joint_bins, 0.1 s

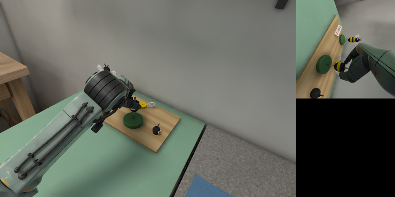R joints 10 26 96 33 -75 -94, 777 -22 117, 70 -22 -68, 29 96 0, 20, tips 20 28 148, 20 81 150, 8 53 86, -13 48 77. Torso joints 644. Base. Camera 403 -323 495, 68 43 -60, 60 -79 11

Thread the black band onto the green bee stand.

128 128 128 128 128 128 36 128 128 128 128 128 128 128 128 128 128 128 128 128 128 128 128
